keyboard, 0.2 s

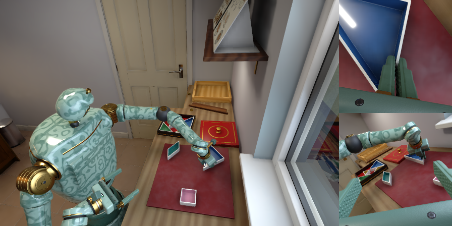R -218 645 483, 71 7 70, 68 20 -70, 110. L 182 869 742, 38 91 19, 45 0 -89, 5. Base. Camera 903, -4 56 83, 100 7 0

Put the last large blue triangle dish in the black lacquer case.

L> r7 x4
